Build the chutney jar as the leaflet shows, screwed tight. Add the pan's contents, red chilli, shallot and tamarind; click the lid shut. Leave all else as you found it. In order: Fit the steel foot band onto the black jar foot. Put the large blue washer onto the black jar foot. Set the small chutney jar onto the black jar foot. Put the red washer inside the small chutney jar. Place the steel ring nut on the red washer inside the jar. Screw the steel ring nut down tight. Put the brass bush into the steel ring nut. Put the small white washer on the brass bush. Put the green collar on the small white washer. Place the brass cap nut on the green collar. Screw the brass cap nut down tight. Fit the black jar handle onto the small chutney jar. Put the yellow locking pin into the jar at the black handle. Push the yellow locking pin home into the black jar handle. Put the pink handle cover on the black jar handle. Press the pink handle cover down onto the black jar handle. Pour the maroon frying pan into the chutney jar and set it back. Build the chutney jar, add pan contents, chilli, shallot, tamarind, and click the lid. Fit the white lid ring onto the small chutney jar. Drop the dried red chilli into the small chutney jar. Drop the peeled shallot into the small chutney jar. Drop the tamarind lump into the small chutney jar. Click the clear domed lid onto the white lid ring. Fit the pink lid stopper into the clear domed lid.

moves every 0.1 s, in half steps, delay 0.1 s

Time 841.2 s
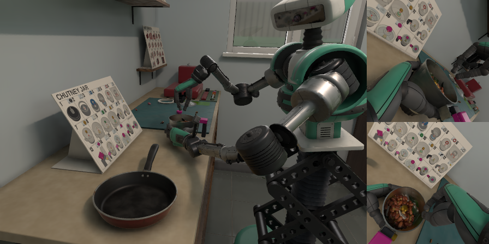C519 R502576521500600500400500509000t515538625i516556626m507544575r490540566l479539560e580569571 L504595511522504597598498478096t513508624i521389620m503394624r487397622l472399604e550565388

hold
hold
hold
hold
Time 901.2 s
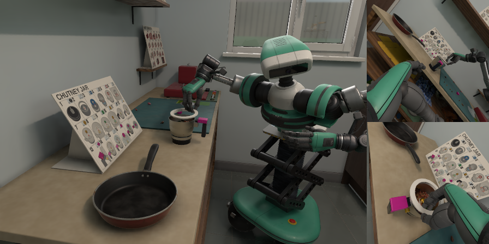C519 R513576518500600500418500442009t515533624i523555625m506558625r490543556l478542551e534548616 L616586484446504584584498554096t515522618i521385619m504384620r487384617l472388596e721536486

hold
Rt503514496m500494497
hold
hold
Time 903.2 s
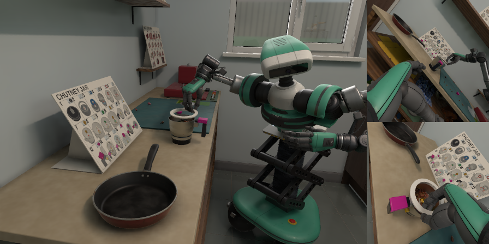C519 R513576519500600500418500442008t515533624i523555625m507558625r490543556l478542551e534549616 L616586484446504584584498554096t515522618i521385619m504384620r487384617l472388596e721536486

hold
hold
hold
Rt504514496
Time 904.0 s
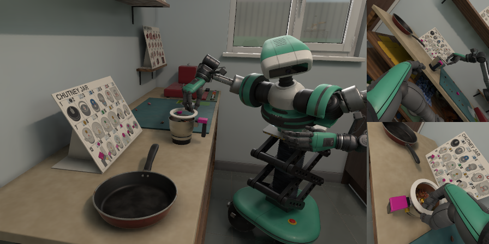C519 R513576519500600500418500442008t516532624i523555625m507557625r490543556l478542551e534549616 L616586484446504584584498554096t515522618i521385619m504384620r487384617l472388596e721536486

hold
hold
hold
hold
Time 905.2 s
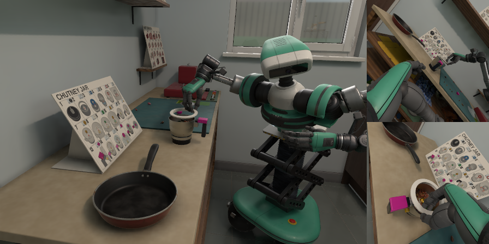C519 R513576519500600500418500442009t516532624i523555625m506557625r490543556l478542551e534549616 L616586484446504584584498554096t515522618i521385619m504384620r487384617l472388596e721536486

hold
hold
hold
hold
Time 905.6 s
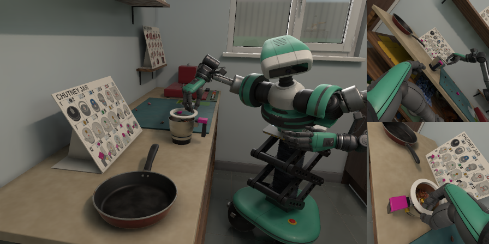C519 R513576519500600500418500442009t516532624i523555625m506557625r490543556l478542551e534549616 L616586484446504584584498554096t515522618i521385619m504384620r487384617l472388596e721536486

hold
hold
Rt501514496
hold
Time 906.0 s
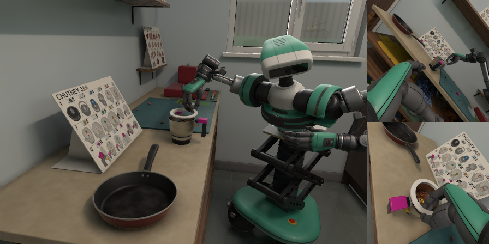C519 R513576519500600500418500442009t516532624i523555625m506557625r490543556l478542551e534549616 L616586484446504584584498554096t515522618i521385619m504384620r487384617l472388596e721536486

hold
hold
hold
hold
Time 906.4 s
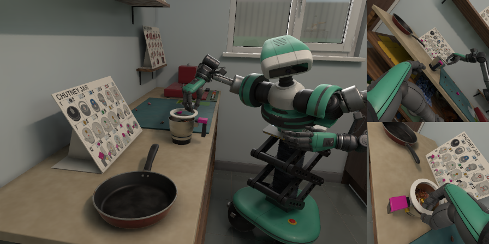C519 R513576519500600500418500442009t515532624i523555625m506557625r490543556l478542551e534549616 L616586484446504584584498554096t515522618i521385619m504384620r487384617l472388596e721536486

hold
hold
hold
hold
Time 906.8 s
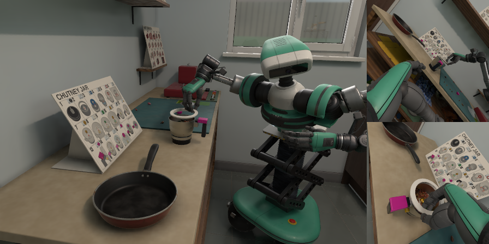C519 R513576519500600500418500442009t515532624i523555625m506557625r490543556l478542551e534549616 L616586484446504584584498554096t515522618i521385619m504384620r487384617l472388596e721536486

hold
hold
hold
hold
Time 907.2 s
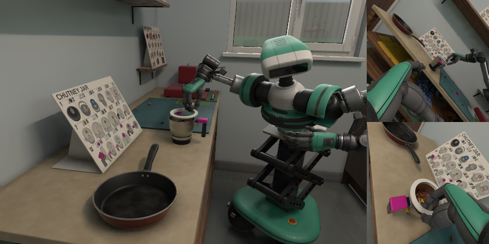C519 R513576519500600500418500442009t515532624i523555625m506557625r490543556l478542551e534549616 L616586484446504584584498554096t515522618i521385619m504384620r487384617l472388596e721536486

hold
hold
hold
hold
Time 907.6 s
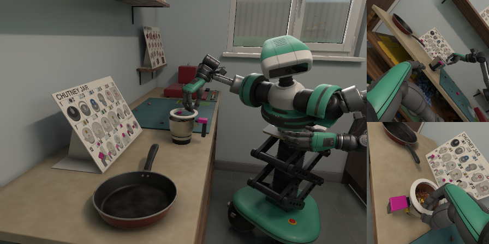C519 R513576519500600500418500442009t515532624i523555625m506557625r490543556l478542551e534549616 L616586484446504584584498554096t515522618i521385619m504384620r487384617l472388596e721536486

hold
hold
hold
hold
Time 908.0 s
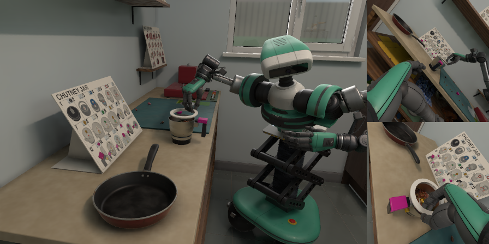C519 R513576519500600500418500442009t515532624i523555625m506557625r490543556l478542551e534549616 L616586484446504584584498554096t515522618i521385619m504384620r487384617l472388596e721536486

hold
hold
hold
hold
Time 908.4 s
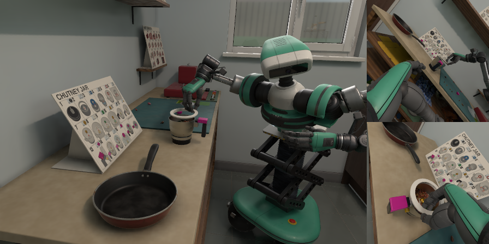C519 R513576519500600500418500442009t515532624i523555625m506557625r490543556l478542551e534549616 L616586484446504584584498554096t515522618i521385619m504384620r487384617l472388596e721536486

hold
Rt503513496i499491496
hold
hold
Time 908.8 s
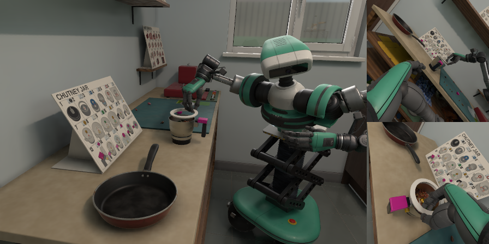C519 R513576519500600500418500442009t515532624i524555625m506557625r490543556l478542551e534549616 L616586484446504584584498554096t515522618i521385619m504384620r487384617l472388596e721536486

hold
hold
hold
hold
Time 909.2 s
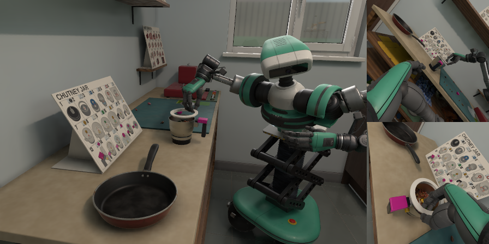C519 R513576519500600500418500442009t515532624i524555625m506557625r490543556l478542551e534549616 L616586484446504584584498554096t515522618i521385619m504384620r487384617l472388596e721536486

hold
hold
hold
hold
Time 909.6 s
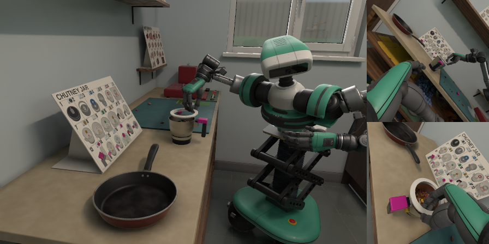C519 R513576519500600500418500442009t515532624i524555625m506557625r490543556l478542551e534549616 L616586484446504584584498554096t515522618i521385619m504384620r487384617l472388596e721536486

hold
hold
hold
hold
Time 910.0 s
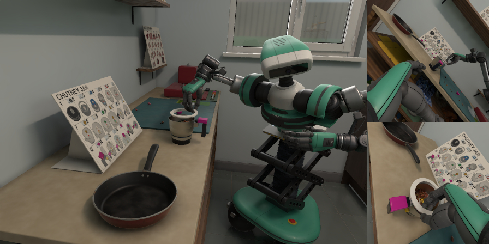C519 R513576519500600500418500442009t515532624i524555625m506557625r490543556l478542551e534549616 L616586484446504584584498554096t515522618i521385619m504384620r487384617l472388596e721536486

hold
hold
hold
hold
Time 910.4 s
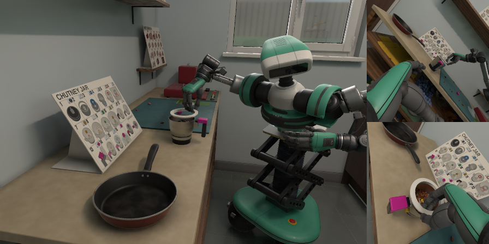C519 R513576519500600500418500442009t515532624i524555625m506557625r490543556l478542551e534549616 L616586484446504584584498554096t515522618i521385619m504384620r487384617l472388596e721536486

hold
hold
hold
hold
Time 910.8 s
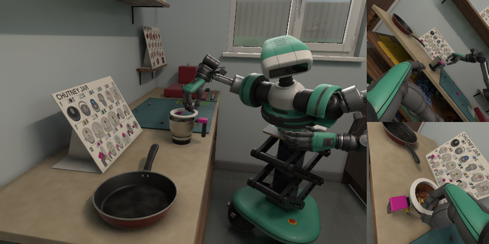C519 R513576519500600500418500442009t515532624i524555625m506557625r490543556l478542551e534549616 L616586484446504584584498554096t515522618i521385619m504384620r487384617l472388596e721536486

hold
hold
hold
hold
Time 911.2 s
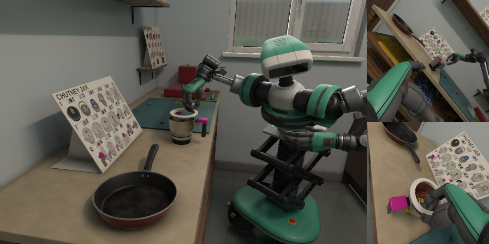C519 R513576519500600500418500442009t515532624i524555625m506557625r490543556l478542551e534549616 L616586484446504584584498554096t515522618i521385619m504384620r487384617l472388596e721536486

hold
hold
hold
hold
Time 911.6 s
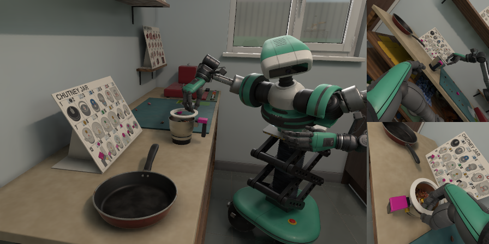C519 R513576519500600500418500442009t515532624i524555625m506557625r490543556l478542551e534549616 L616586484446504584584498554096t515522618i521385619m504384620r487384617l472388596e721536486

hold
hold
hold
hold
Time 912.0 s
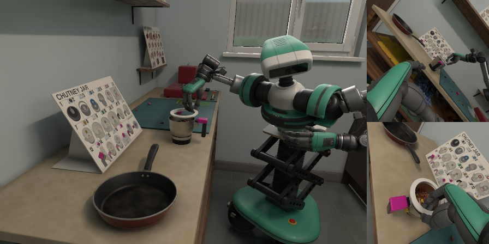C519 R513576519500600500418500442009t515532624i524555625m506557625r490543556l478542551e534549616 L616586484446504584584498554096t515522618i521385619m504384620r487384617l472388596e721536486

hold
hold
hold
hold
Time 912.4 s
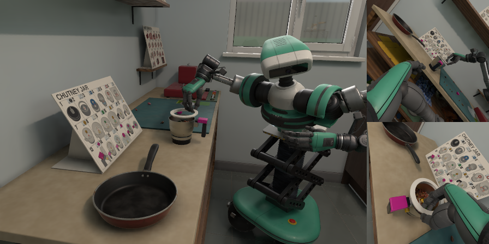C519 R513576519500600500418500442009t515532624i524555625m506557625r490543556l478542551e534549616 L616586484446504584584498554096t515522618i521385619m504384620r487384617l472388596e721536486

hold
hold
hold
hold
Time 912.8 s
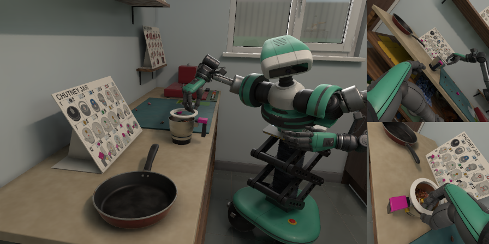C519 R513576519500600500418500442009t515532624i524555625m506557625r490543556l478542551e534549616 L616586484446504584584498554096t515522618i521385619m504384620r487384617l472388596e721536486

hold
hold
hold
Rt504514496i497491496
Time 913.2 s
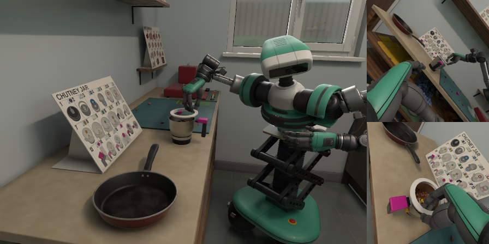C519 R513576519500600500418500442009t515532624i524555625m506557625r490543556l478542551e534549616 L616586484446504584584498554096t515522618i521385619m504384620r487384617l472388596e721536486

hold
hold
hold
hold
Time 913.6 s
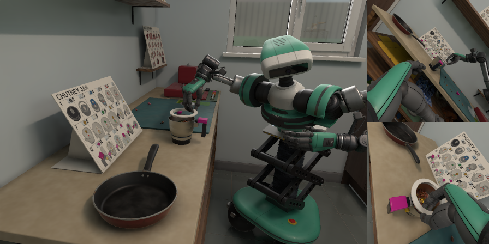C519 R513576519500600500418500442009t516532624i523555625m506557625r490543556l478542551e534549616 L616586484446504584584498554096t515522618i521385619m504384620r487384617l472388596e721536486

hold
Rt502514496m500496498
hold
hold
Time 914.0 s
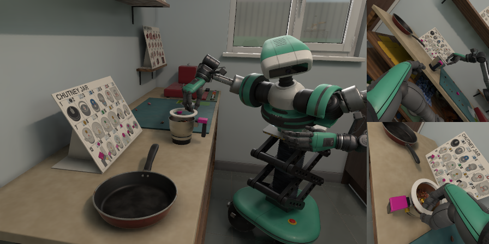C519 R513576519500600500418500442009t516532624i523555625m506557625r490543556l478542551e534549616 L616586484446504584584498554096t515522618i521385619m504384620r487384617l472388596e721536486

hold
R498500502
R496502502
R494504504502500498500
